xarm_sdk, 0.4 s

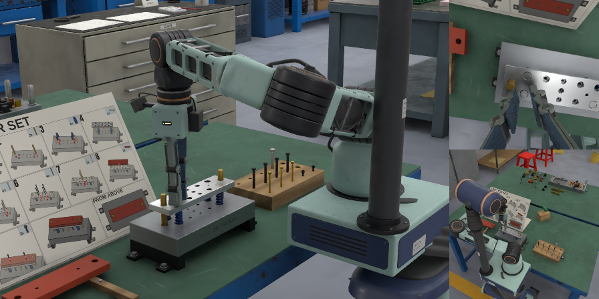R 302 242 951, 0 0 -100, 42 -91 0, 21. Base. Camera -624 1220 1484, 60 -73 -32, -77 -63 -1
arm.set_servo_cartesian([301.8, 242.0, 950.9, 179.9, 0.1, 25.0])
arm.set_gripper_position(132)
base.move(0.0, 0.0, 0.0)

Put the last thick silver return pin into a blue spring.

arm.set_servo_cartesian([308.6, 210.4, 990.2, 179.8, 0.0, 25.0])
base.move(0.1, 0.2, 0.0)
